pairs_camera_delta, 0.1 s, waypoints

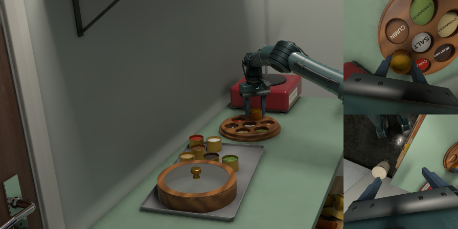R 691 -241 1721, 8 94 34, -97 15 -18, 110. L 326 -8 1881, 9 93 35, -98 14 -14, 51. Base. Camera 705, -8 -94 -34

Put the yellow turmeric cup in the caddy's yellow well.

R: position x=+0 y=+0 z=+0 | L: position x=+0 y=+3 z=+1 rotation rx=+0.1 ry=+0.0 rz=+0.0 grip=-10 | base forward=+0 left=+0 turn_left=+0.0
